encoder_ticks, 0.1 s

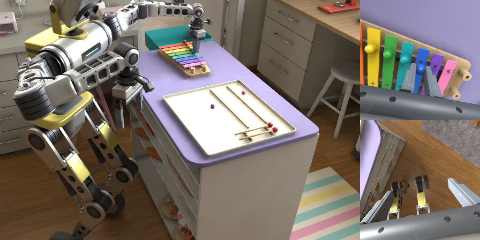R joints 111 50 -91 118 -71 97 -111, 363 -176 1018, 0 0 -100, 0 -100 0, 110. L joints 112 100 -114 66 -92 85 15, 258 690 862, 1 1 -100, 73 -68 0, 17. Torso joints 358. Base. Camera 902 -1056 1719, -31 76 -58, 92 40 2
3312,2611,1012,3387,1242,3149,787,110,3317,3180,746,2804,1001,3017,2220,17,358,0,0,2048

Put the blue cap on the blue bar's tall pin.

3312,2611,1012,3387,1242,3149,788,110,3308,3174,729,2797,1016,2995,2219,0,358,0,0,2048
